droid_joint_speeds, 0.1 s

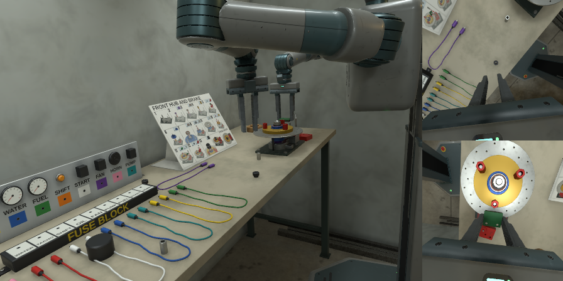R joints 97 66 -106 140 -96 82 -6, 397 -310 128, 0 0 -100, 98 -18 0, 51. L joints 102 41 -101 135 -85 82 -143, 427 163 185, 0 1 -100, -83 -56 0, 28. Torso joints 708. Base. Camera 130 1095 394, 42 -88 -24, -91 -41 -9

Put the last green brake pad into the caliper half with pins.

[-0.10, 0.01, -0.04, -0.02, -0.11, -0.05, -0.06, 0.68, 0.00, 0.00, 0.00, 0.00, 0.00, 0.00, 0.00, 0.78, 0.000, 0.000, 0.000, 0.00]
